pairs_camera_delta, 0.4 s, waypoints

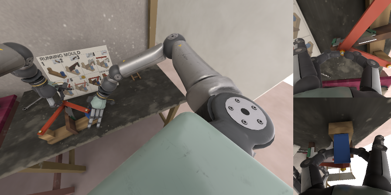R -333 100 579, -60 72 34, 52 68 -52, 31, tips 0 -25 129, 23 87 141, 0 23 130, -23 82 144. L -497 25 577, -1 61 79, 18 78 -60, 7, tips 0 14 128, 23 -95 136, 0 -11 129, -23 -95 135. Base. Camera 586, 0 -62 -79

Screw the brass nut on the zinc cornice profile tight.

R: position x=-1 y=+0 z=+0 grip=-15 thumb thumb_x=+0 thumb_y=+7 thumb_z=-3 index index_x=+0 index_y=+3 index_z=-1 middle middle_x=+0 middle_y=-12 middle_z=-5 ring ring_x=+0 ring_y=-2 ring_z=+1 | L: position x=+1 y=+1 z=+1 rotation rx=-0.3 ry=+30.6 rz=+39.2 grip=-7 thumb thumb_x=+0 thumb_y=-10 thumb_z=-6 index index_x=+0 index_y=+8 index_z=+5 middle middle_x=+0 middle_y=+16 middle_z=-10 ring ring_x=+0 ring_y=+8 ring_z=+5 | base forward=+0 left=+0 turn_left=+0.0
